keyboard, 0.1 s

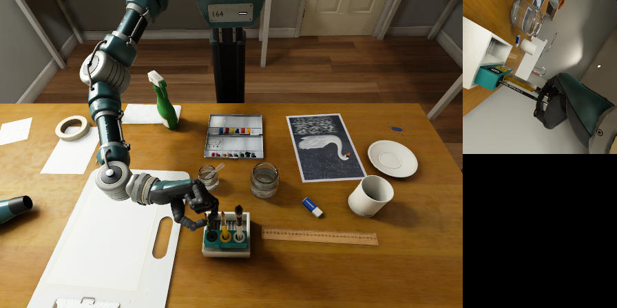R -59 501 188, 62 18 -76, 78 -4 62, 0, tips 17 38 106, 19 53 108, 7 45 63, -10 43 56, -22 42 51. Base. Camera 685, -2 80 60, 100 3 0

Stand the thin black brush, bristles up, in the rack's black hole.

> f2
